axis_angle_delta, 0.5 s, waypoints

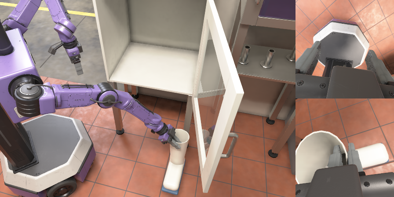R 645 -425 284, 45 -55 -70, -79 -61 -3, 16. L 303 6 676, 1 0 -100, -4 -100 0, 94. Camera 141 -1016 1449, 33 61 -72, 87 -49 -2

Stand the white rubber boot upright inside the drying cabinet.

right position: 0.2 -0.5 -0.4; rotation: -0.92 -0.15 -0.36 1.3; gripper: 0.0
left position: 0.1 0.0 -0.2; rotation: 0.32 0.94 0.06 0.1
